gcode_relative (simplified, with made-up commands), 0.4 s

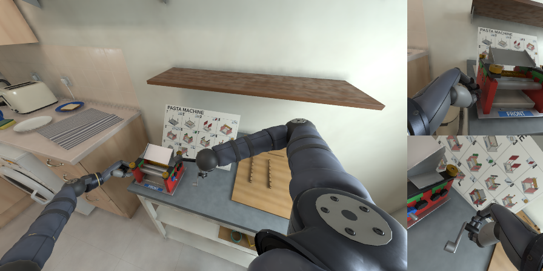R 443 -260 79, -5 5 -100, 78 -63 -7, 12, tips 15 32 124, 24 59 126, 7 60 125, -10 43 56, -22 42 51. L 656 7 51, -27 -75 -61, -76 55 -34, 0, tips 15 -41 124, 24 -50 125, 7 -50 125, -10 -40 62, -21 -40 56. Base. Head -33 39. Camera 122 -45 617, 65 -43 -63, -55 -84 0

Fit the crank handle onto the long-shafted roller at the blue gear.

T1 G91 G1 X26.9 Y34.1 Z5.1 A-3.0 B-2.3 C-10.2 S0.3
T2 G91 G1 X0.1 Y-0.6 Z0.2
T2 M100 (ring) 0.0 -1.0 -0.4
T2 M100 (little) -0.1 0.0 -1.2
